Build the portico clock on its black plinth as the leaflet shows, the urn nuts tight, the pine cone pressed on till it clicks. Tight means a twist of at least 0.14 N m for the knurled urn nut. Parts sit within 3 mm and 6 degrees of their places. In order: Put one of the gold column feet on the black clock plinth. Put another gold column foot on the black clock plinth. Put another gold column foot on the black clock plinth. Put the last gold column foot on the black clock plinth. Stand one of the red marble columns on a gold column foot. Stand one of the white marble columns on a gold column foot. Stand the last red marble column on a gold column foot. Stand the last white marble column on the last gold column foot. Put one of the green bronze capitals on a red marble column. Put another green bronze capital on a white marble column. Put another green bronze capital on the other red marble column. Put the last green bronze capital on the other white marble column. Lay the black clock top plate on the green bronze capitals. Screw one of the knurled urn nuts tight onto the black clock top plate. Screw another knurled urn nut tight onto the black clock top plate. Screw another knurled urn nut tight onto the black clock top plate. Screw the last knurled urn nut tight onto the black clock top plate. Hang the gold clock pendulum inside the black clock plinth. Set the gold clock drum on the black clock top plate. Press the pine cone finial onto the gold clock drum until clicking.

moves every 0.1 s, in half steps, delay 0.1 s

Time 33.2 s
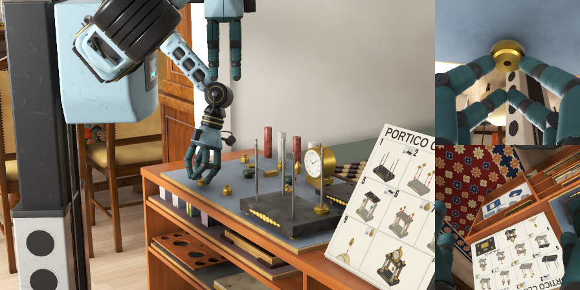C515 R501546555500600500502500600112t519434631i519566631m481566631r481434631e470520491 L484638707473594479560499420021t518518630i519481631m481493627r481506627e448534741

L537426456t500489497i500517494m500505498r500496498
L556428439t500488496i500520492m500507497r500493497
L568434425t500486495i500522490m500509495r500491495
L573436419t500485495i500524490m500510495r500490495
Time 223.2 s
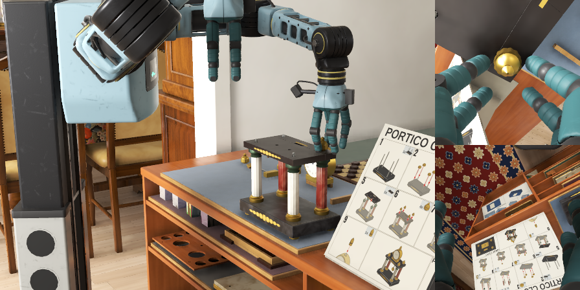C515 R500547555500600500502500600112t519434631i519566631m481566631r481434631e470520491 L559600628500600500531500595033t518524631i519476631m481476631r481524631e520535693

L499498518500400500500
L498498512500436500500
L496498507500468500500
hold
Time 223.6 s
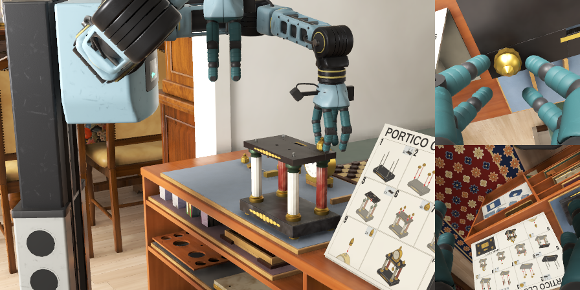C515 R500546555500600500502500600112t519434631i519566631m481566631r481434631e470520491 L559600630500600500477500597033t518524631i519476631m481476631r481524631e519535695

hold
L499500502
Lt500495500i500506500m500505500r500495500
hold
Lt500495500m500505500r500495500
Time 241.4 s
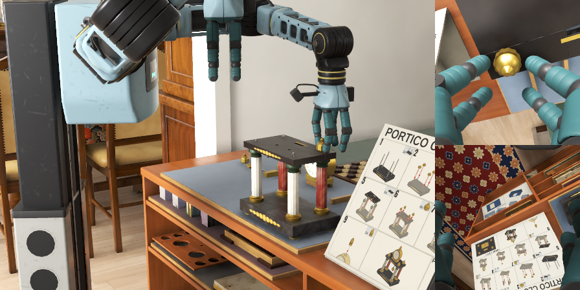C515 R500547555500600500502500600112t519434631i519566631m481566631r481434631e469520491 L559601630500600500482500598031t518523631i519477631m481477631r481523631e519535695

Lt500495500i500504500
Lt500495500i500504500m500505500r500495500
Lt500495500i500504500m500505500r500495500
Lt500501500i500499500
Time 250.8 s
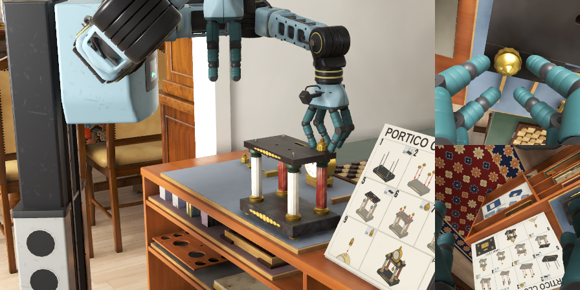C515 R501547555500600500502500600112t519434631i519566631m481566631r481434631e470520491 L558601632500600501432500573038t519527631i519473631m481480631r481519631e518537697

L497500501500498500500
L496500503500488500500
L493500505500462500500
L488498509498432499500
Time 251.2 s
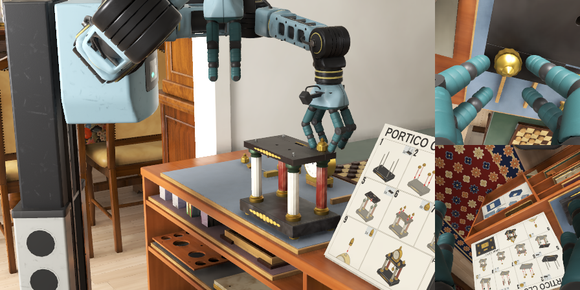C515 R501547555500600500502500600112t519434631i519566631m481566631r481434631e470520491 L558601632500600501429499570032t519524631i519476631m481477631r481524631e518537697

L484498509498400499500
L479498509500380500500
L478500506500370500500
L477500501500366500500e497496505
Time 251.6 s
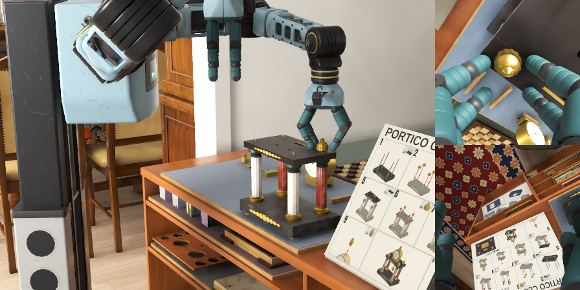C515 R500546555500600500502500600112t519434631i519566631m481566631r481434631e470520491 L555601634500600500401500517032t519524631i519476631m481477631r481524631e517537700

L478500495500366500500e498496504
L479498493500368500500e500496500
L482498491500378500500e501500498
L485498490500396500500e502500496
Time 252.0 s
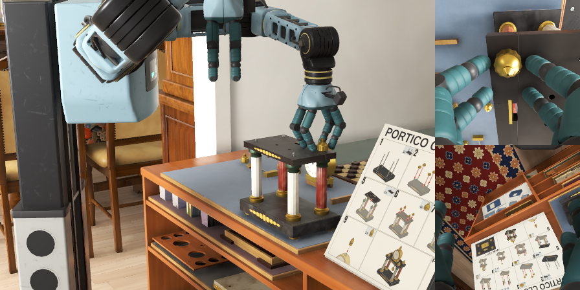C515 R500547555500600500502500600112t519434631i519566631m481566631r481434631e470520491 L551601633500600500420500439032t519524631i519476631m481477631r481524631e517536700

Re499498502 L490500493500434500500e503498495
L495500497500468500500
hold
hold
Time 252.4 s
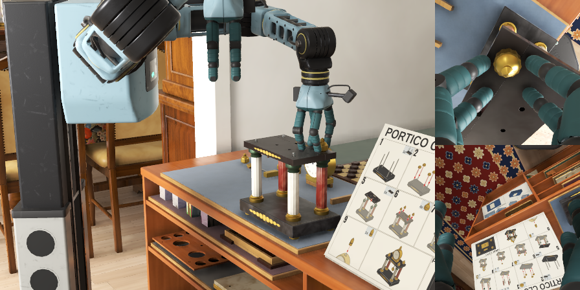C515 R500547555500600500502500600112t519434631i519566631m481566631r481434631e469520491 L550601631500600500449500414032t519524631i519476631m481477631r481524631e517536700

hold
Lt500496500i500505500m500504500r500496500
hold
Lt500496500i500505500r500496500
Lt500496500i500505500m500504500r500496500
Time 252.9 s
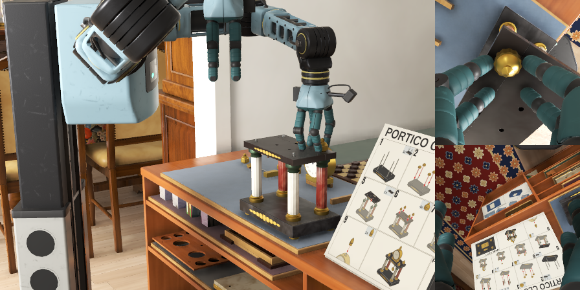C515 R500547555500600500502500600112t519434631i519566631m481566631r481434631e469520491 L550601631500600500449500414024t519521631i519480631m481480631r481521631e517536700

Lt500496500i500505500m500504500r500496500
Lt500496500i500501500m500504500r500496500
Lt500501500m500504500r500496500
Li500500499m500504500r500496500
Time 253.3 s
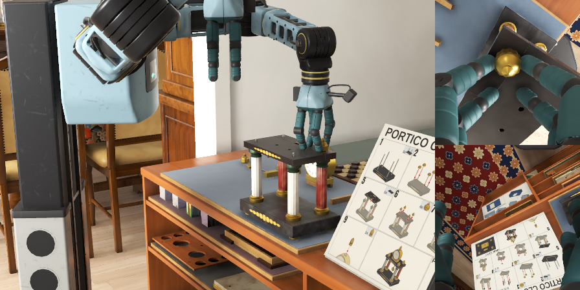C515 R500547555500600500502500600112t519434631i519566631m481566631r481434631e469520491 L550601631500600500449500414021t519519631i519481632m481484631r481517631e517536700

Lm500504501r500496501
Lm500504500r500496500
Lm500504500r500495500
Lm500505500r500495500
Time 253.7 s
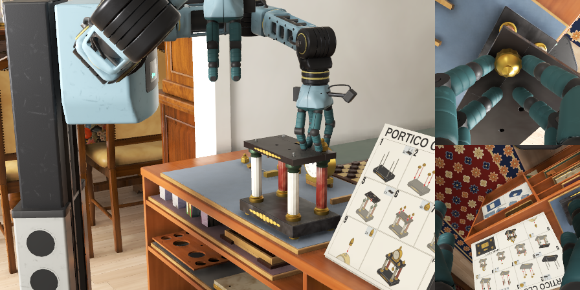C515 R501547555500600500502500600112t519434631i519566631m481566631r481434631e469520491 L550601632500600500449500414023t519520631i519481631m481488631r481512631e517536700

L497498501m500505500r500495500
Lm500505500r500495500
Li500499500m500505500r500495500
Lt500493497i500511496m500510495r500490495
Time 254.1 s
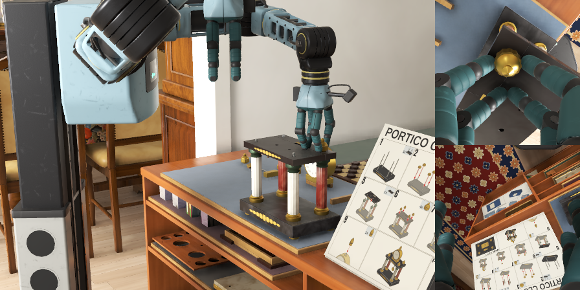C515 R501547555500600500502500600112t519434631i519566631m481566631r481434631e469520491 L550601632500600500449500414023t519520631i519481631m481493631r481507632e517536700

Lt500484494i500523491m500520488r500480488
Lt500479491i500531485m500528481r500472481
L497498501498502499500t500481492m500526482
L498498504498510499500m500526483
L500498504500518500500r500474483
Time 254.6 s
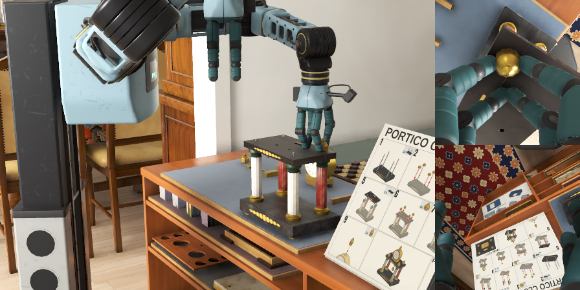C515 R501547555500600500502500600112t519434631i519566631m481566631r481434631e469520491 L550601632500600500448500415017t519517630i519483630m481495630r481505630e517536700

L500498504500526500500
L500498504500530500500
L502498505500542500500
L503498506500554500500
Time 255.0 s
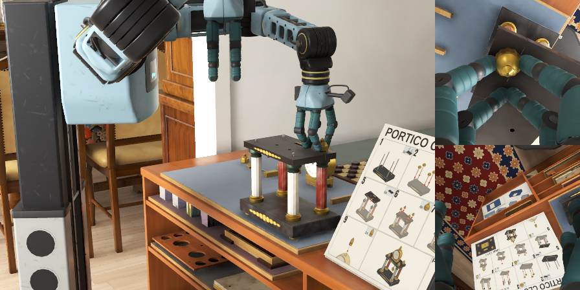C515 R501546555500600500502500600112t519434631i519566631m481566631r481434631e469520491 L551601632500600500433500426018t520517630i519483630m481495630r481505630e517536700

L505498507500554500500
L503498506500544500500
L501498503500526500500
hold
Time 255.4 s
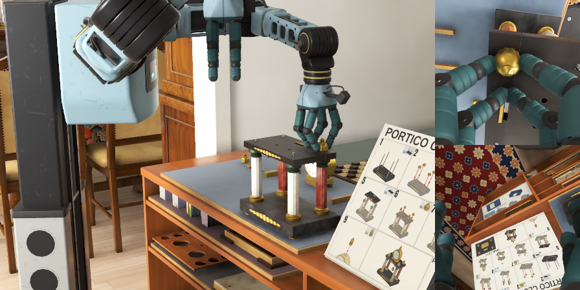C515 R500546555500600500502500600112t519434631i519566631m481566631r481434631e469520491 L552601633499600501416500446018t520517630i519483631m481495630r481505630e517536700

L499498502498506499500
hold
hold
L499498502500514500500
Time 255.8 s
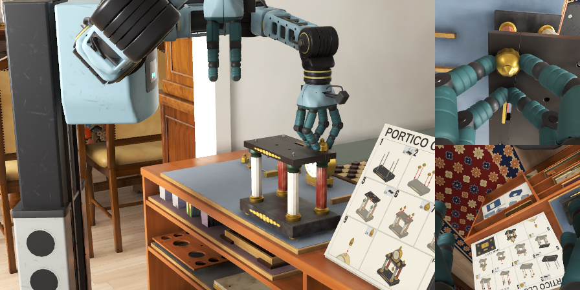C515 R500547555500600500502500600112t519434631i519566631m481566631r481434631e469520491 L552601633500600500415500447018t520517630i519483631m481495630r481505630e517536701

L501498503500526500500
L503498504500540500500i501530485
L503500506500548500500t498482493i501530485
L504498509500554500500i502529485
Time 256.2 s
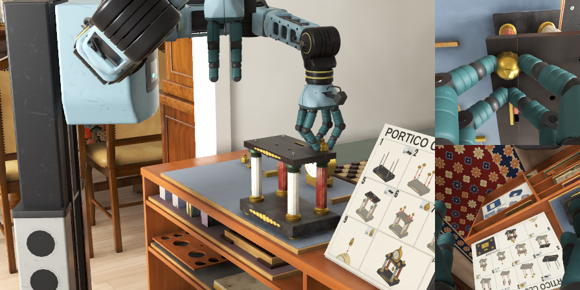C515 R501547554500600500503500600112t519434631i519566631m481566631r481434631e469520491 L553601633500600500406500465016t520516630i519484631m481495630r481505630e517537700

L503498511500554500500i502528485
L503498511500550500500i502528485
L503500511500544500500i502528485
L502500508500536500500t498482492i502528485
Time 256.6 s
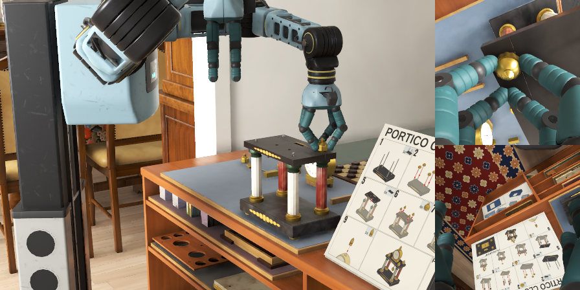C515 R500547554500600500502500600112t519434631i519566631m481566631r481434631e469520491 L554601633500600500400500494017t520517630i519484631m481495630r481505630e517537700

L502500505500526500500i502528485
Li502529485
L498500504500508500500i502529485
Li502529485
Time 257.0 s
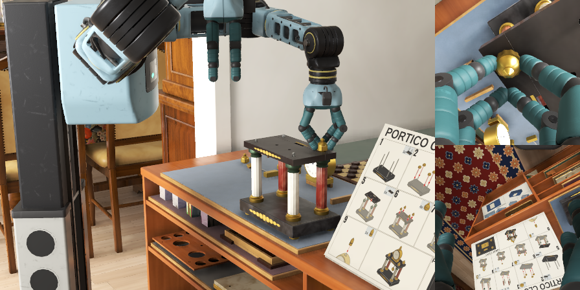C515 R500547554500600500502500600112t519434631i519566631m481566631r481434631e469520491 L555601633500600500400500505017t519517630i519484631m481495630r481505630e517537700

Li502529484
Li502529484
Li502529484
L500498504500512500500i502529484
L500498504500524500500i503529484
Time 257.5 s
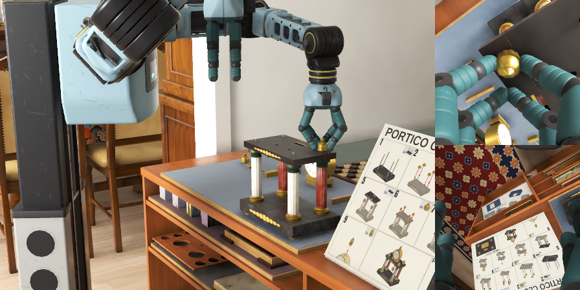C515 R500547554500600500502500600112t519434631i519566631m481566631r481434631e469520491 L555601633500600500400500507018t519517630i519483631m481495630r481505630e517537700

L503500504500532500500i503529484
L504500502500536500500i503529484
L504500502500538500500i503529484
L504500505500538500500i503529484
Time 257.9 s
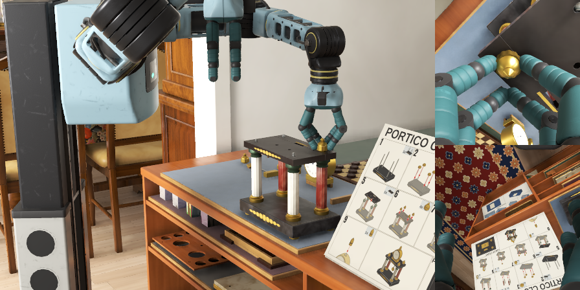C515 R500547554500600500503500600112t519434631i519566631m481566631r481434631e469520491 L555601633500600500404500527017t519517630i519484630m481495630r481505630e517537699

L505498507500532500500i503528485
L504498509500524500500i503528485
L502498508501516498500i503528485
Li503528485
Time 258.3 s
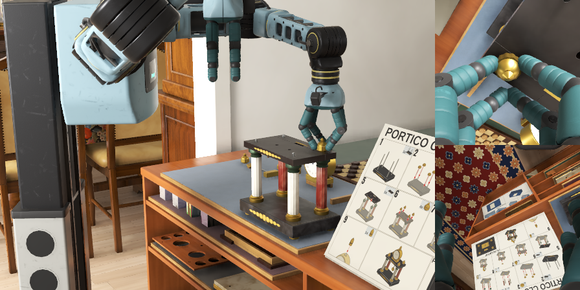C515 R500547554500600500503500600112t519434631i519566631m481566631r481434631e470519491 L556601632500600500409500542016t520516630i519484630m481495630r481505630e518537699

Li503528485
Li503528485
Li503528485
L501500510500500500500t499487495i502522490m500520488r500480488
Lt500496499i501508498m500507497r500493497
Lt500501500i500499500m500499500r500501500
Lt500503500i500497500m500497500r500503500
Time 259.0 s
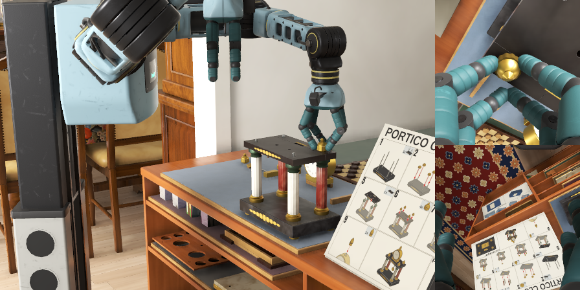C515 R500547554500600500502500600112t519434631i519566631m481566631r481434631e470519491 L556601632500600500410500543017t520517630i519484630m481495630r481506631e518537699

Lt499505500i500495500m500495500r500505500
Lt499512500i500488500m500482500r500518500
Lt499512501i500487500m500482501
Lt499505500i500494500r500514500
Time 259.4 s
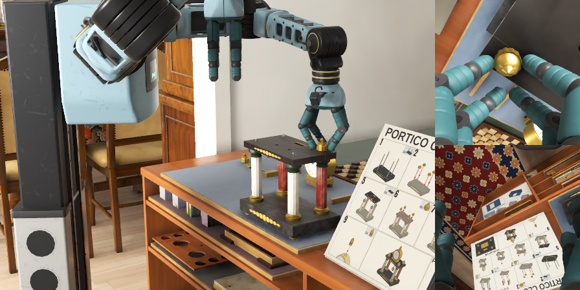C515 R501547555500600500502500600112t519434631i519566631m481566631r481434631e469520491 L556601634500600500410500543034t519526630i519476631m481485631r481516631e518537699

Lt499498500i500500501r500507500
Li500503500
L498494504m500498500r500502500
L498468504
